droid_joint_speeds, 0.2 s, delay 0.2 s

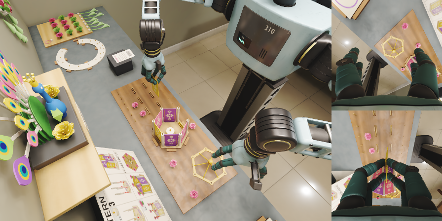R joints 102 45 -100 106 -83 86 60, 462 -164 223, 1 0 -100, -100 1 -1, 0, tips 19 -7 130, 19 6 130, -19 6 131, -19 -7 131. L joints 101 68 -93 111 -84 94 1, 442 293 250, 0 0 -100, 74 -67 0, 112, tips 19 66 131, 19 -66 131, -19 -66 131, -19 66 131. Torso joints 734. Base. Camera 709 322 789, -30 -47 -83, -85 53 0

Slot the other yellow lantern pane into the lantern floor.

[0.16, -0.58, 0.07, -0.08, 0.21, 0.00, 0.49, 1.00, 0.000, 0.000, 0.000, 0.000, 0.000, 0.000, 0.000, 0.000, 0.000, 0.000, 0.000, 0.000, -0.01, 0.00, -0.01, 0.00, -0.01, -0.01, 0.00, 0.00, 0.000, 0.000, 0.000, 0.000, 0.000, 0.000, 0.000, 0.000, 0.000, 0.000, 0.000, 0.000, 0.005, 0.000, 0.000, 0.00]
